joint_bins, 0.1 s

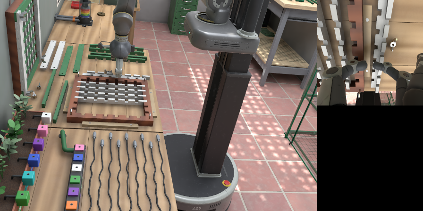R joints -4 45 -2 127 -1 9 90, 455 3 823, 0 -3 -100, -2 -100 3, 13, tips 0 -19 157, 30 124 157, 0 17 160, -30 125 157. Torso joints 849. Base. Camera 512 1468 1600, -16 -83 -54, -99 10 13

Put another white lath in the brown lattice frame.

133 128 128 129 127 127 125 23 128 128 128 128 128 128 128 128 128 128 128 128 128 128 128 128
